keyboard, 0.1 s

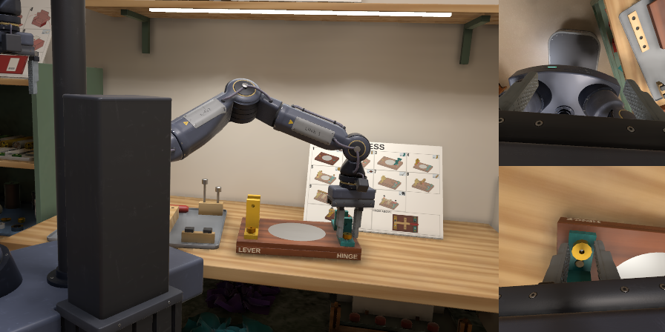R 270 367 1149, -1 100 -1, -99 -2 -14, 31. L -529 32 1021, 0 100 0, 61 0 79, 110. Base. Camera 436, 1 17 98, 100 -4 0

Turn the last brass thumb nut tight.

R> q12
